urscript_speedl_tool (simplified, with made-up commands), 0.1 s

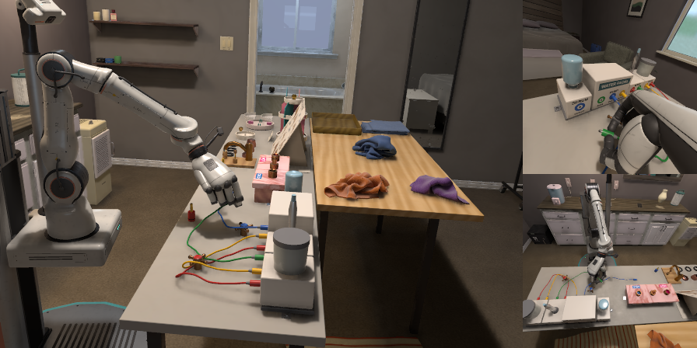R -66 602 1366, 31 93 18, 54 -2 -84, 0, tips 24 51 154, 26 79 157, 9 64 89, -15 61 80, -31 59 72. Base. Camera 672, 1 34 94, 100 -4 0

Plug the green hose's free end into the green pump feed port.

speedl(in_tool([0.013, 0.095, 0.020, -0.38, -0.06, 0.61]), a=5)
rq_move(255)
set_thumb([0.000, 0.000, 0.000])
set_index([0.000, 0.000, 0.000])
set_middle([0.000, 0.000, 0.000])
set_ring([0.000, 0.000, 0.000])
set_little([0.000, 0.000, 0.000])
set_base([0.000, 0.000, 0.00])
